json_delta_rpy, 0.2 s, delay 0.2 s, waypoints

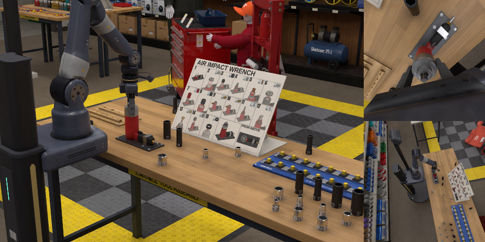R 354 -8 137, 0 0 -100, -56 -83 1, 58. Base. Camera -1050 -1661 833, 68 66 -33, 70 -72 0

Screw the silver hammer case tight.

{"arm": {"position": {"x": -0.2, "y": 0.0, "z": -0.6}, "rotation": {"roll": 0.0, "pitch": 0.0, "yaw": -37.4}, "grip": 0.44}, "base": {"forward": 0.2, "left": 0.2, "turn_left": 0.0}}
